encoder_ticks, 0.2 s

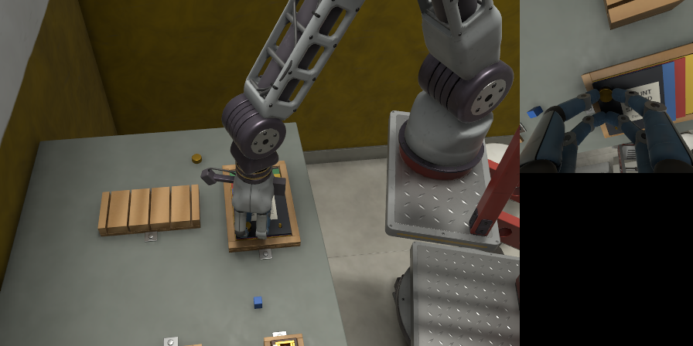R joints -39 24 124 0 32 126, 632 279 902, 0 0 -100, 5 -100 0, 15, tips 18 -16 146, 18 15 146, -18 5 143, -18 -7 143. Torso joints 401. Base. Camera 518 815 1660, 13 -66 -74, -98 -19 0
1607,2324,3456,2053,2411,3479,15,18,-16,146,18,15,146,-18,5,143,-18,-7,143,401,0,0,2048

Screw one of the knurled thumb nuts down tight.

1600,2330,3444,2050,2415,3797,0,18,-2,140,18,-5,137,-18,-5,138,-18,3,139,401,0,0,2048
